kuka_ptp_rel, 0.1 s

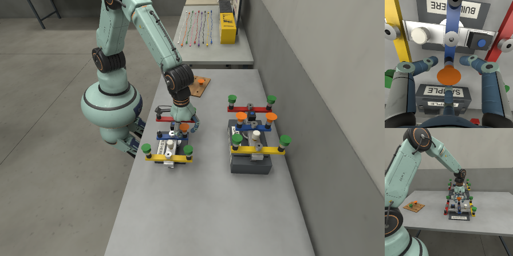R joints 41 24 101 8 49 -113, 361 -325 119, 1 0 -100, 40 92 0, 50, tips 0 -33 147, 29 16 146, -29 16 146. Torso joints 246. Base. Camera 455 -877 723, -7 68 -73, 100 7 -3

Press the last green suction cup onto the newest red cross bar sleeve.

PTP_REL {A1 0.06, A2 -0.47, A3 -0.18, A4 -0.07, A5 0.66, A6 0.05}
